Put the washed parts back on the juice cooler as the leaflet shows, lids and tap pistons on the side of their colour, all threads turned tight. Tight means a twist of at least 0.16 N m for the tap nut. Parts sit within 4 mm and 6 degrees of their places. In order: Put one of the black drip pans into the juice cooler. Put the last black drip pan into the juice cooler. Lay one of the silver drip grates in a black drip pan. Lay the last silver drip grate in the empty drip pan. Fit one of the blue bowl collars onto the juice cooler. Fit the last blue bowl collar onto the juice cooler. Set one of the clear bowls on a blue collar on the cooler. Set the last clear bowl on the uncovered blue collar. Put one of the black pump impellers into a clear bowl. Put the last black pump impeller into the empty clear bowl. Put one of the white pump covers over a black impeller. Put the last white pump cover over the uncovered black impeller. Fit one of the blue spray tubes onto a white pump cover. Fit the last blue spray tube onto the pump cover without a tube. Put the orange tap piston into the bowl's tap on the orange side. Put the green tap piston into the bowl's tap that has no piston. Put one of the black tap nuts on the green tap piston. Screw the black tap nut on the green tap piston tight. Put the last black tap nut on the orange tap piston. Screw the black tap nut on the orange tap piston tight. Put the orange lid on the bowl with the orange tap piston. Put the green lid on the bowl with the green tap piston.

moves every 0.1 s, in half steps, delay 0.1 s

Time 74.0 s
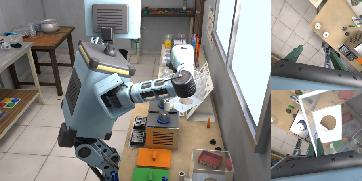C529 R548681588497600499560501420004e548646515 L492682716500600501536500407092e425659736

R453506508497560503500e495484502
R453512508497560503500e495486502
R455520508497558501500e496486500
R457536507497554501500
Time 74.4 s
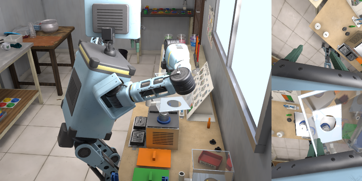C529 R536684591493600501511502401004e547641514 L492682716500600501536500407092e425659736

R472558505497536501500
R487578501497516503500
R496574498
R500560500497502501500
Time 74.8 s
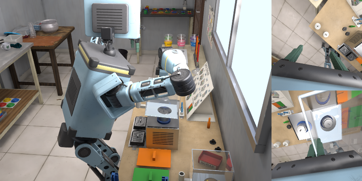C529 R531696592493600503488502401004e548645514 L492682716500600501536500407092e425659736

R500530500
R498506499
hold
hold
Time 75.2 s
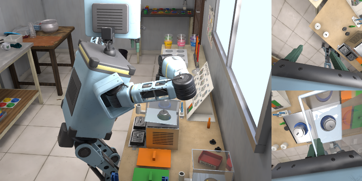C529 R531704592492600503487502401004e549649514 L492682716500600501536500407092e425659736

R503508497496500500500e501498503
R503516497495500502500e502500501
R501512498
R496502498
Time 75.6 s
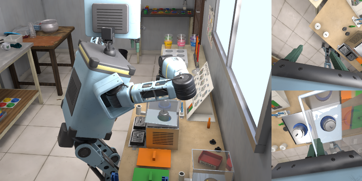C529 R532706592492600502487501401004e549650515 L492682716500600501536500407092e425659736

R493496501
R490498502496500498500
R491502500497500497500
R492508499496500494500
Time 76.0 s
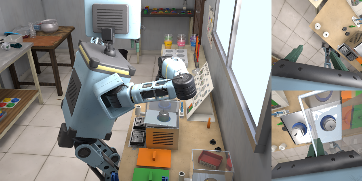C529 R530707592492600501487500401004e550650516 L492682716500600501536500407092e425659736

R492510499497500492500
R494508499497500492500
R496506500496500494500
R497506501495500496500
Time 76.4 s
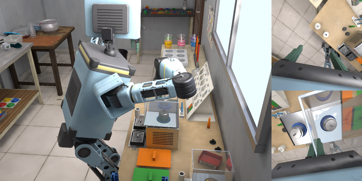C529 R529709592498600501487501401004e550649517 L492682716500600501536500407092e425659736

R497506501
hold
R498500499
hold
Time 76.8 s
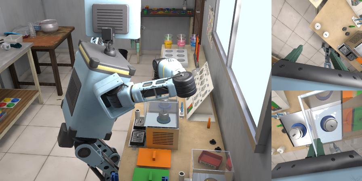C529 R528711592500600500487500401004e550649519 L492682716500600501536500407092e425659736

hold
R501504498500500500515
hold
R500502500
hold
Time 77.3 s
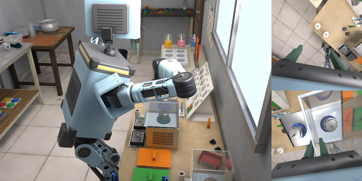C529 R528711592501600500487500401019e550649518 L492682716500600501536500407092e425659736

R500486500
R500460500
R500434500
R501416498
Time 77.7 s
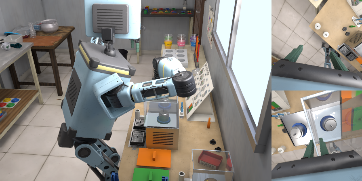C529 R528707592501600500487500401019e550647518 L492682716500600501536500407092e425659736

R509416484500500500505e480462476
R523428462e476474455
R537450440e476496435
R547474424e477518420
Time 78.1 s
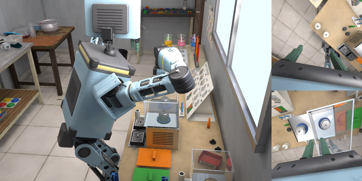C529 R531690588501600500487500401024e545640512 L492682716500600500536500407092e425659736

R552494416e474530416
R556510413e471540417
R556516413e467540422
R553518414e464538429
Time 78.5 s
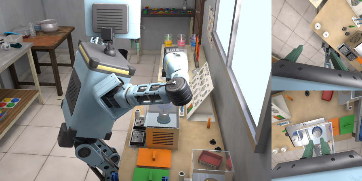C529 R542687570501600500487500401024e540646494 L492682716500600501536500407092e425659736

R553516414e462536437
R555518415e462534444
R554518417
R552526416
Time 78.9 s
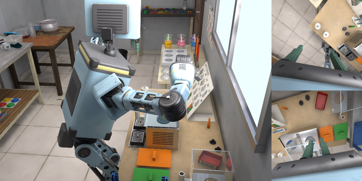C529 R554691551501600500487500401024e531655480 L492682716500600501536500407092e425660736

R550540422
R544556430
R541568437
R541572437
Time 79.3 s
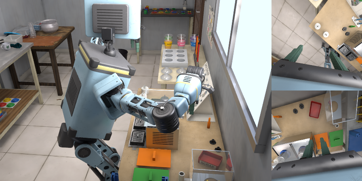C529 R565700534501600500487500401024e524662471 L492682716500600501536500407092e425659736

R539570436
R538570438
R540572439
R540570439
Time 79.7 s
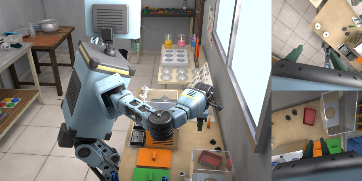C529 R575716520500600500487500401024e519668467 L492682716500600501536500407092e425659736

R536562444
R529552454
R520534470501500498500
R507514488
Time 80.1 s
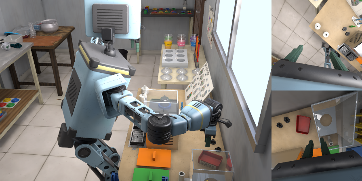C529 R583730508500600500487500401024e518671466 L492682716500600501536500407092e425659736

hold
hold
hold
R499524502e504498502
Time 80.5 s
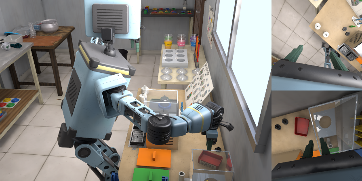C529 R584731506501600500487500401024e518671466 L492682716500600501536500407092e425659736

R497550501e504500502
R498564499
R498568499
R500556500
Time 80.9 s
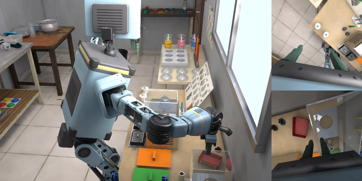C529 R583740507501600500487500401024e518671467 L492682716500600501536500407092e425660736

R500540500
R500524500
R500512500
hold
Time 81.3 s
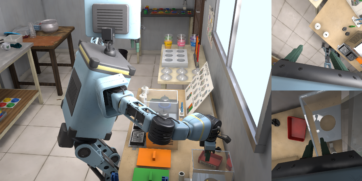C529 R583750507501600500487500401024e520673468 L492682716500600501536500407092e425659736

R500502500
R500500500502500501476
R500500500
hold
